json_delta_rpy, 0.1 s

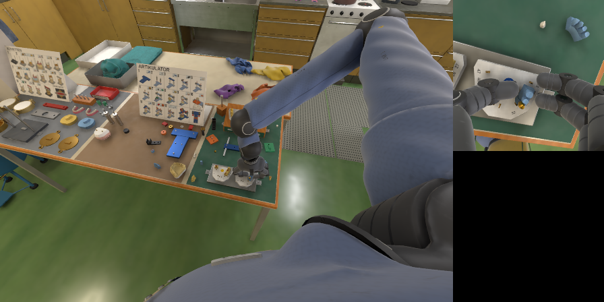R 498 -289 32, 12 -17 -98, -35 -93 12, 21, tips 0 -24 159, 15 19 160, -15 20 160. Base. Head -20 52. Camera 127 -33 776, 58 -21 -79, -34 -94 0

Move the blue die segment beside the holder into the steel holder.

{"arm": {"position": {"x": -0.5, "y": 0.0, "z": 10.9}, "grip": 0.12, "thumb": {"thumb_x": 0.0, "thumb_y": 1.1, "thumb_z": -0.3}}}
